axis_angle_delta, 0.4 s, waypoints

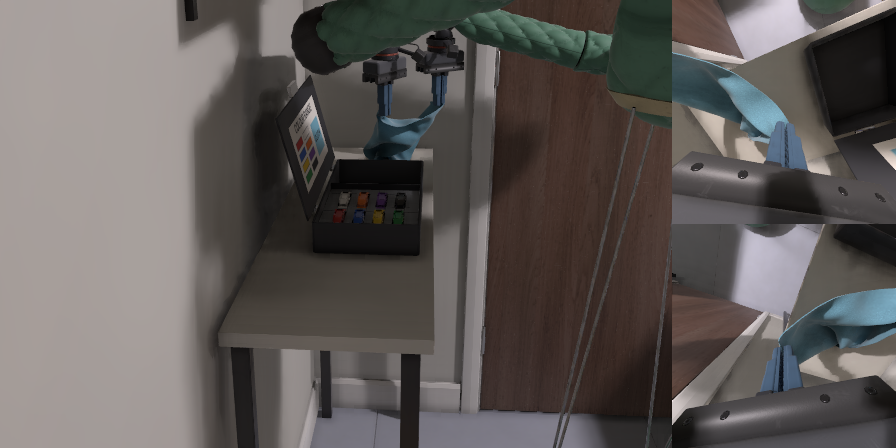R 782 -302 158, 1 0 -100, 37 93 0, 3. L 814 -130 160, 0 0 -100, -3 100 0, 2. Base. Camera -383 1341 593, 63 -69 -35, -74 -67 -2

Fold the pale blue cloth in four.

right position: -0.1 -2.9 3.1; rotation: -0.02 0.01 1.00 14.0; gripper: 0.0
left position: -5.0 -2.4 3.1; rotation: 0.01 0.01 1.00 18.3; gripper: 0.1
base: 0.0 0.0 0.0
